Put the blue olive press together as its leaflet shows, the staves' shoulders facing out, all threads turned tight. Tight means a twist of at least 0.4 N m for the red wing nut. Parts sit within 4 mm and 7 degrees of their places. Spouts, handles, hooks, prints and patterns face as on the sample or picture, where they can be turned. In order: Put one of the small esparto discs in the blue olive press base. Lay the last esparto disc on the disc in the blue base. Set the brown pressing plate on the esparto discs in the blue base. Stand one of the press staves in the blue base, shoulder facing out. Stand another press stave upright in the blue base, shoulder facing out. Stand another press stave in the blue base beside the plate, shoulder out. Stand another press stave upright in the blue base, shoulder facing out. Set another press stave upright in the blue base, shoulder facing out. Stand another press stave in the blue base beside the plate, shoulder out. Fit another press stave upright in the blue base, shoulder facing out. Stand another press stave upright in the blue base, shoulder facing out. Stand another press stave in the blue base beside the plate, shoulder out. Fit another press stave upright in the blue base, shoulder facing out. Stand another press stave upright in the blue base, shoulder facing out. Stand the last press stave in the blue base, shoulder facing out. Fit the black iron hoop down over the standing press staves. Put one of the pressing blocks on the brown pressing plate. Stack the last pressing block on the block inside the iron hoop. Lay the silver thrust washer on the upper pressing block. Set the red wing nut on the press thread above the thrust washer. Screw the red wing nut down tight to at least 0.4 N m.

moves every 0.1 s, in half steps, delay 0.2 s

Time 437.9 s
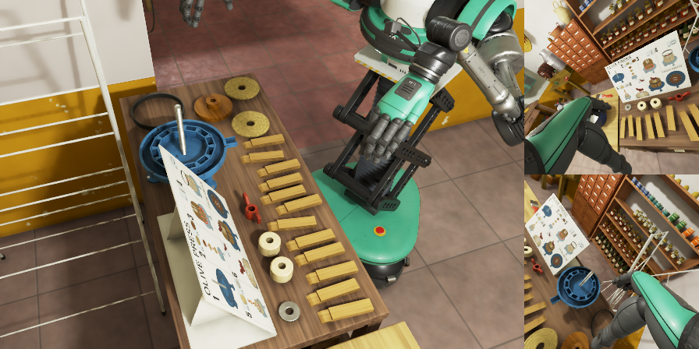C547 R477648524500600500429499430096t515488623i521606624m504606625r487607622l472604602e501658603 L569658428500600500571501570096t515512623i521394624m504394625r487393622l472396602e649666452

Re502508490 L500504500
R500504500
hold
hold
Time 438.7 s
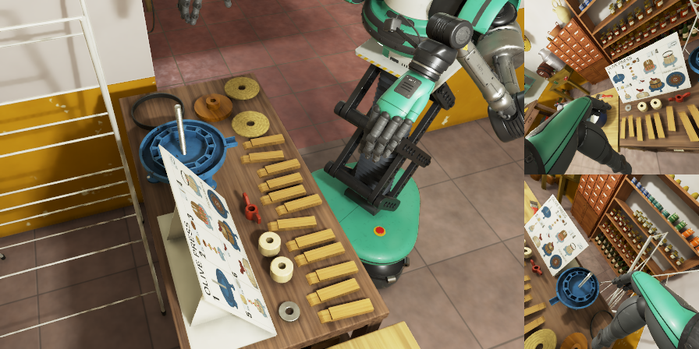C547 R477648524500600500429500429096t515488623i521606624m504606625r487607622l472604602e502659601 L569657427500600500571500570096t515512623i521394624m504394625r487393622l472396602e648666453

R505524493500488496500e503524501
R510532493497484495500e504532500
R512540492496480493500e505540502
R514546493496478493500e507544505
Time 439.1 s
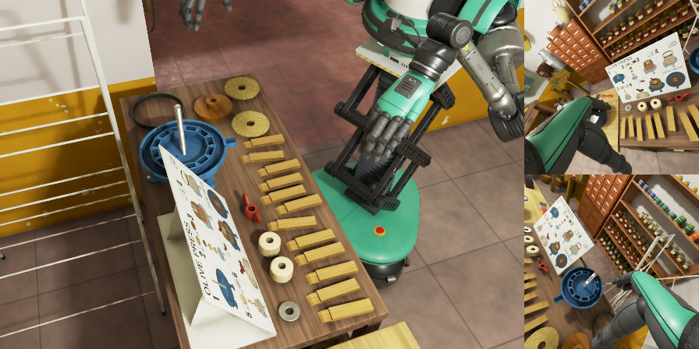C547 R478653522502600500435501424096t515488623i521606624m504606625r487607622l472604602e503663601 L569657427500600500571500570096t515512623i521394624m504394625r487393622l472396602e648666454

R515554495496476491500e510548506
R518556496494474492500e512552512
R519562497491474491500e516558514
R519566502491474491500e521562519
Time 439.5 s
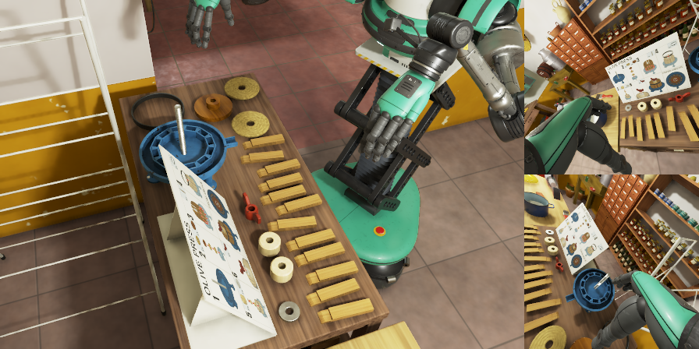C547 R482664521508600497450502414096t515488623i521606624m504606625r487607622l472604602e505673603 L569657427500600500571500570096t515512623i521394624m504394625r487393622l472396602e648666454

R520566508488474490500e525564523
R520568513487474491500e530564530
R520570517485476492500e537566533
R517568525483478493500e542562540
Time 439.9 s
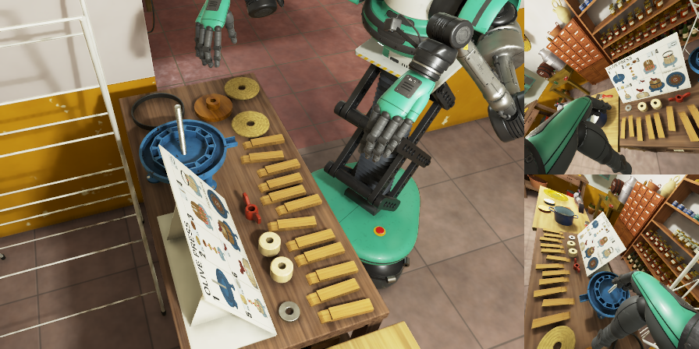C547 R486678522516598491467497406096t515488623i521606624m504606625r487607622l472604602e510686608 L569657427500600500571500570096t515512623i521394624m504394625r487393622l472396602e648666453

R516568532482482495500e547560546
R514566538483486497500e549556549
R512564543483488497500
R511562548482490500500
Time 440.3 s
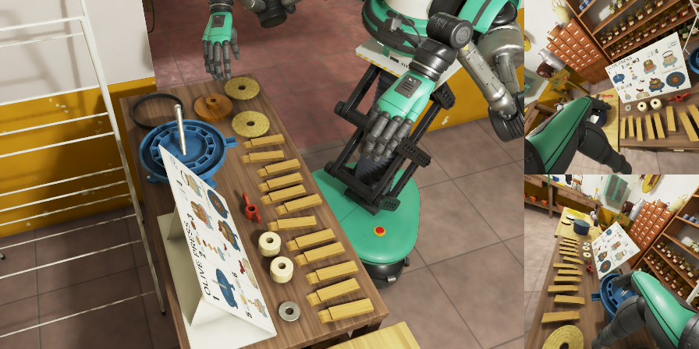C547 R490692528521596481479486403096t515488623i521606624m504606625r487607622l472604602e519699617 L569657427500600500571500570096t515512623i521394624m504394625r487393622l472396602e648666454

R509556554483494502500
R509554558487496504500e562526561
R509550563489498505500e561516564
R507546564491500509500e561510564
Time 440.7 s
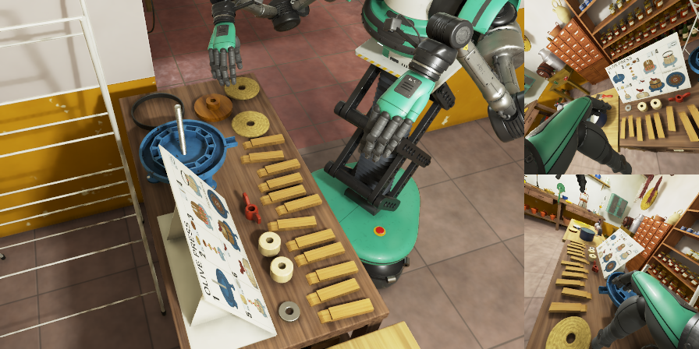C547 R491705538521593471484474405096t515488623i521606624m504606625r487607622l472604602e532707629 L569657427500600500571500570096t515512623i521394624m504394625r487393622l472396602e648666453

R505542564492502511500e562504561
R503536565495504512500e558496558
R503530565496504511500e554490556
R504524563499504512500e550486551
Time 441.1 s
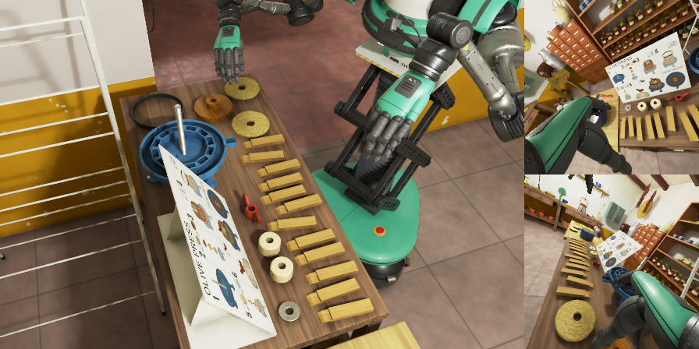C547 R492713552513593465485466407096t515488623i521606624m504606625r487607622l472604602e545708642 L569657427500600500571500570096t515512623i521394624m504394625r487393622l472396602e648666454

R504520558500502513500e545482547
R504516554502502513500e541480542
R504514549503502510500e536480536
R503510543503502510500e531480531
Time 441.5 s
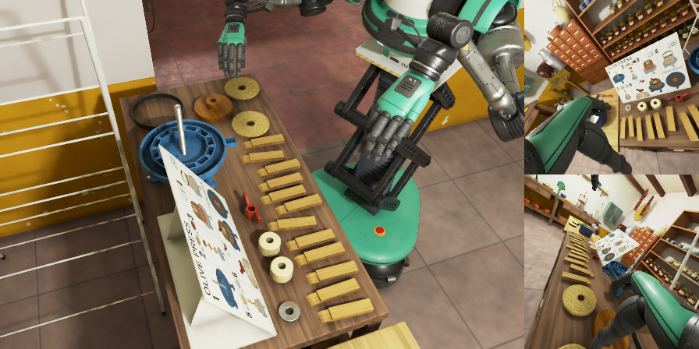C547 R493718564504593464486465408096t515488623i521606624m504606625r487607622l472604602e555705652 L569657427500600500571500570096t515512623i521394624m504394625r487393622l472396602e648666454

R503506537503502510500e527480527
R501504529504502507500e520482522
R502502521503502505500e514486515
R501502515e510490511
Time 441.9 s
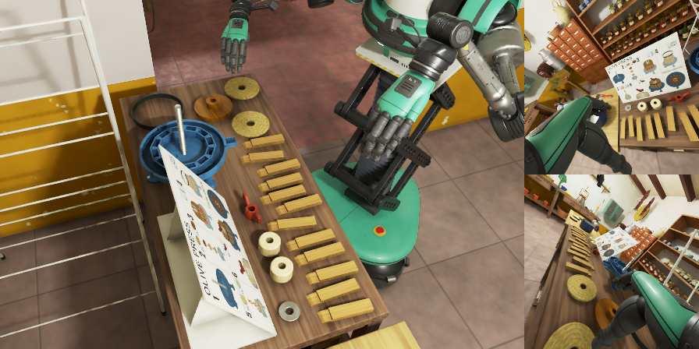C547 R493720573497594466487465407096t515488623i521606624m504606625r487607622l472604602e561701658 L569657427500600500571500570096t515512623i521394624m504394625r487393622l472396602e648666454

R500502509501500502500
hold
hold
hold
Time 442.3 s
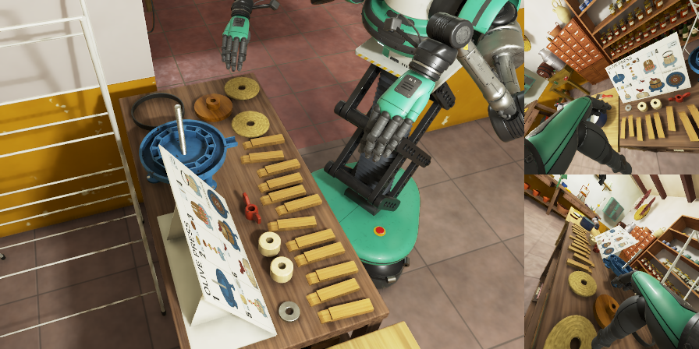C547 R493720575495594466487466407096t515488623i521606624m504606625r487607622l472604602e563700659 L569657427500600500571500570096t515512623i521394624m504394625r487393622l472396602e648666454

hold
Rr500497501
Ri501500500m501500500r500476499l501488505
Ri502500500m502500500r501442481l504457504
Ri502500500r502440455l507437480
Rr503462450l506450456
Rl503478458
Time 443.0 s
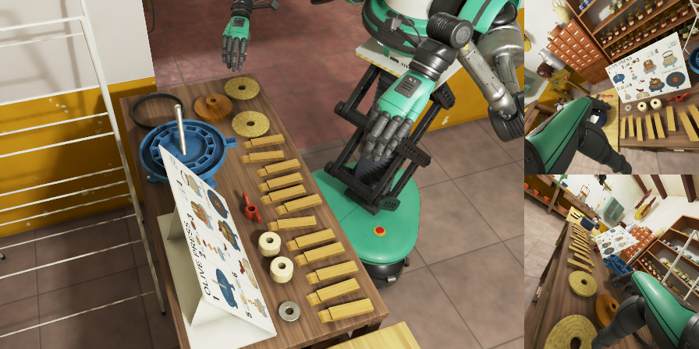C547 R493720575495594466487466407096t515488623i522605624m505606625r488562613l474575609e563700659 L569657427500600500571500570096t515512623i521394624m504394625r487393622l472396602e648666454

Rr501499489l500498476
Rr500500498l500501494
Rt500503501i501493501m500496500r500501496l500501496
Rt500509501i501488501m500491500
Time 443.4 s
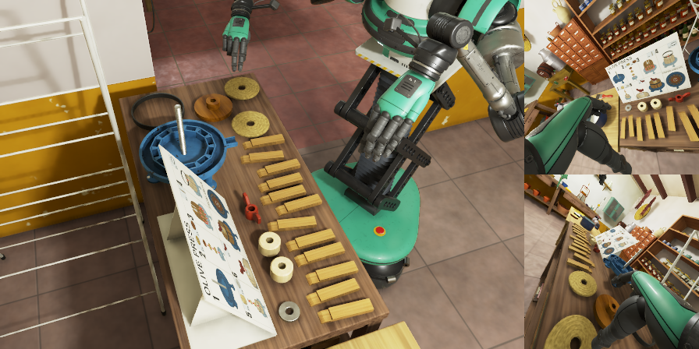C547 R493720575495594466487466407096t515488623i523606624m506606625r490539570l478538562e563700659 L569657427500600500571500570096t515512623i521394624m504394625r487393622l472396602e648666454

R500504500t500511501i500486501m500488500
R500508500t500511500i500488500m500488500
R500512500t500511500i500489500m500488500
R500516500t500512500i500489500m500488500
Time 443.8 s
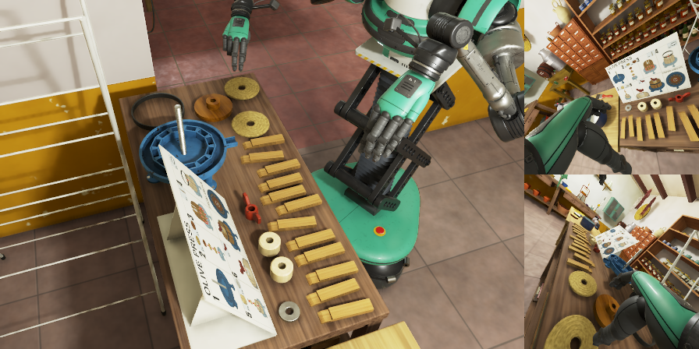C547 R493721575495594466487466407081t515498624i524592626m506596625r490540567l478539560e563700659 L569657427500600500571500570096t515512623i521394624m504394625r487393622l472396602e648666454

R500520500t500514500i500489500m501488500
R500524500t500512500i500488500m501488500
R502526499t500511500i500490500m500488500
R500530500t500510500i500494500m500495500
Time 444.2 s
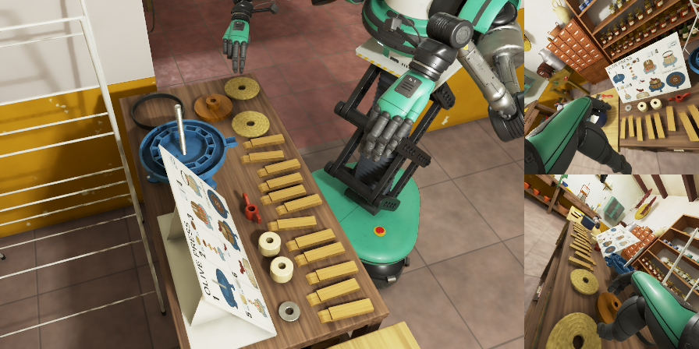C547 R493724575495594466487466407052t515512624i524578626m506581625r490540567l478539560e564701659 L569657427500600500571500570096t515512623i521394624m504394625r487393622l472396602e648666454

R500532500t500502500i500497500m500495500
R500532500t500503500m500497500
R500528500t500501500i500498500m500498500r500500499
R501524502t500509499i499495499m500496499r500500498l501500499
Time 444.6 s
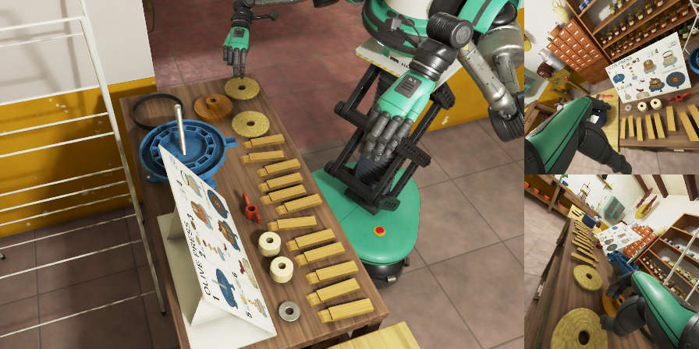C547 R493731575495594466487466407035t515521624i524570626m507572625r490540567l478539560e565702658 L569657427500600500571500570096t515512623i521394624m504394625r487393622l472396602e648666454

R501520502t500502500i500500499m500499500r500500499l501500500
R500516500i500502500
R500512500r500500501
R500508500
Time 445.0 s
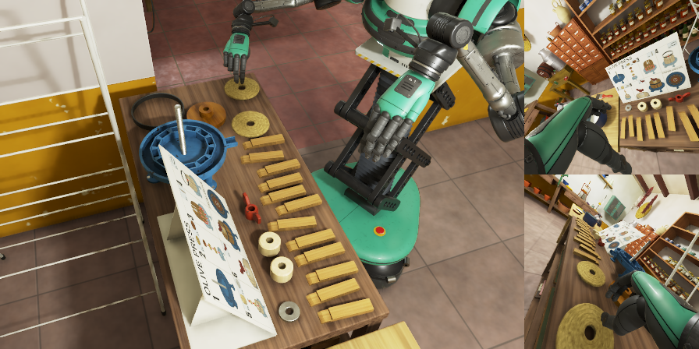C547 R493736575495594466487466407027t515526624i523567625m506569625r490540565l479539559e566703657 L569657427500600500571500570096t515512623i521394624m504394625r487393622l472396602e648666454

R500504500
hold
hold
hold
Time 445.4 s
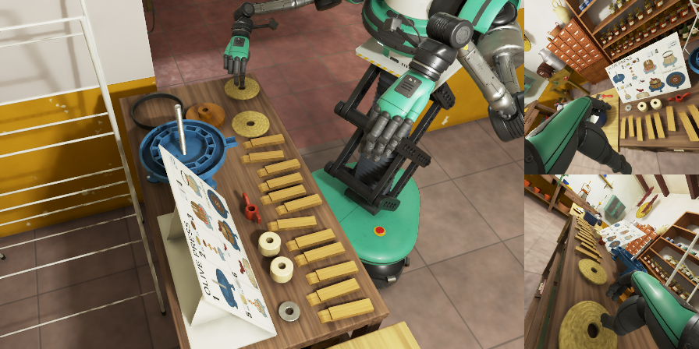C547 R493737575495594466487466407030t515524624i524570625m506569625r490540566l479539560e566703657 L569657427500600500571500570096t515512623i521394624m504394625r487393622l472396602e648666454

R501504502
R499510503
R500520504
R498526505500502500500
R500530504
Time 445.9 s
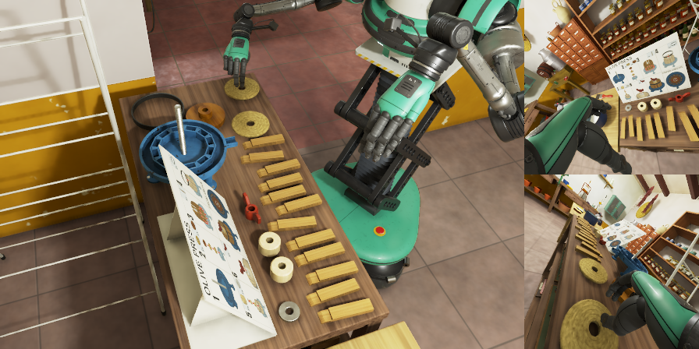C547 R493740575495594466487466407030t515524624i524570625m506569625r490540566l479539560e567704656 L569657427500600500571500570096t515512623i521394624m504394625r487393622l472396602e648666454

R499530503
R498522501
R500512500
R507504501
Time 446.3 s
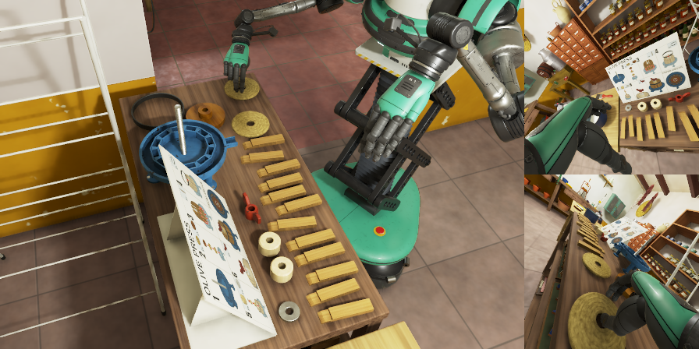C547 R493746576495594467487466407030t515524624i524570625m506569625r490540566l479539560e568705655 L569657427500600500571500570096t515512623i521394624m504394625r487393622l472396602e648666454

R513502505
R525502510
R533500513
R538500514
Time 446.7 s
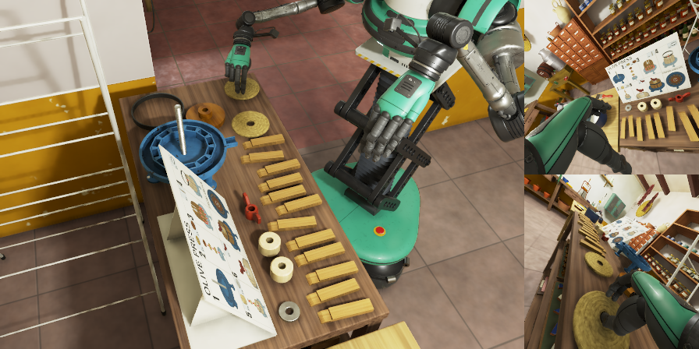C547 R495746577495594467487466407029t515525624i524570625m506569625r490540566l479539560e571705656 L569657427500600500571500570096t515512623i521394624m504394625r487393622l472396602e648666454

R538500514
R530500512
R519500506t500498500
R508496503
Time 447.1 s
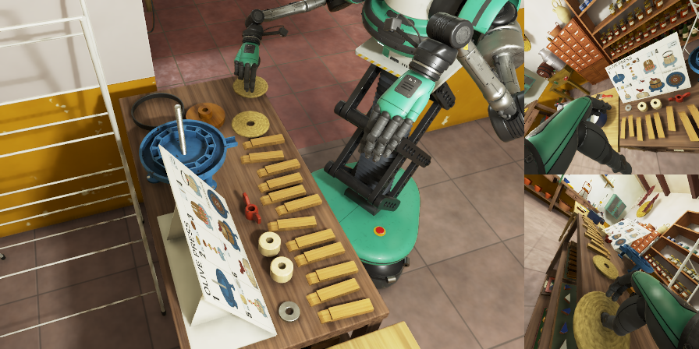C547 R503746579495594467487466407029t515525624i524570625m506569625r490540566l479539560e578703657 L569657427500600500571500570096t515512623i521394624m504394625r487393622l472396602e648666454

R501488502498500501500t501498500
R498478505492500502500
R503472510483500502500t500501500
R512476523472500503500
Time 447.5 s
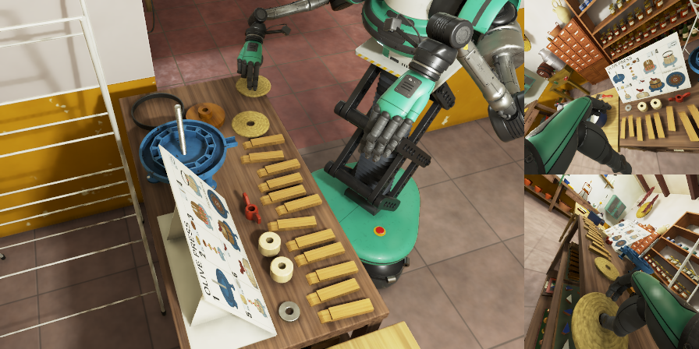C547 R504744580494593465487464408031t515523624i524570625m506569625r490540566l479539560e580703658 L569657427500600500571500570096t515512623i521394624m504394625r487393622l472396602e648666454

R520484535464500504500
R527492545458500505500
R531498549453498505500e548508476
R534504550450500507500e535502485
